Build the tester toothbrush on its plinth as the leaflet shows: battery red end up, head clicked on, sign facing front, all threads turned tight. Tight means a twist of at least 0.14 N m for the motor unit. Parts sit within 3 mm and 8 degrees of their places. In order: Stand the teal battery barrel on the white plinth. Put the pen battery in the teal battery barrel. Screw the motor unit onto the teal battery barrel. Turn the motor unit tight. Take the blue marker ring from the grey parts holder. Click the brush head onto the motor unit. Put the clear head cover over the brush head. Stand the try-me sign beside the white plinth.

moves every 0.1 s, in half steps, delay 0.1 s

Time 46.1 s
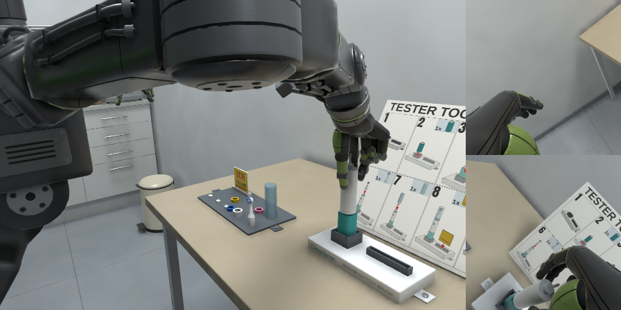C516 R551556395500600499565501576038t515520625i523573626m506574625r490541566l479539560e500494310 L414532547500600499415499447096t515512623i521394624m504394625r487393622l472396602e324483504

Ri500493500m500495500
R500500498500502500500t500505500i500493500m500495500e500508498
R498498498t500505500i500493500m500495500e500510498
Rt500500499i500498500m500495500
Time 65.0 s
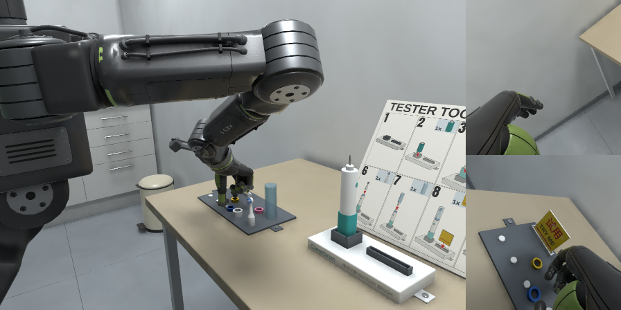C516 R494589446501600502548498588017t517524606i517570608m506544574r490540566l479539560e518503365 L414533547500600499415499447096t515512623i521394624m504394625r487393622l472396602e324483504

hold
hold
hold
R500502498
R500506498
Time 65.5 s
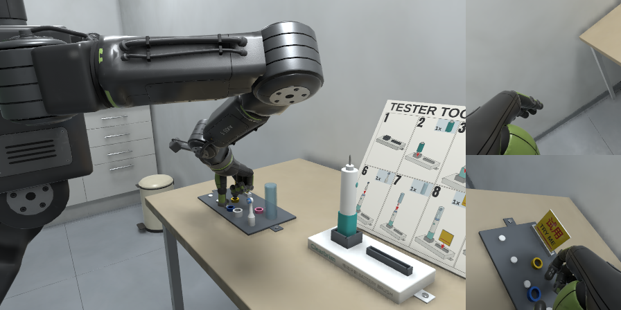C516 R494589446501600502548498588017t517524606i517570608m506544574r490540566l479539560e518504365 L414533547500600499415499447096t515512623i521394624m504394625r487393622l472396602e324483504

R500510498
R500510498
R498510498
R498508498
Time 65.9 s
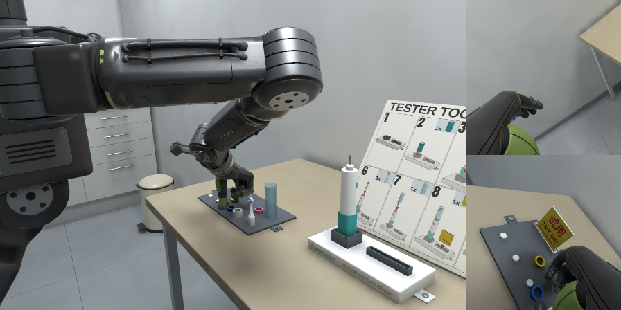C516 R494591446501600502548498588017t517524606i517570608m506544574r490540566l479539560e518505366 L414533547500600499415499447096t515512623i521394624m504394625r487393622l472396602e324483504

R500508498
R500508496
R500508496
R500510498
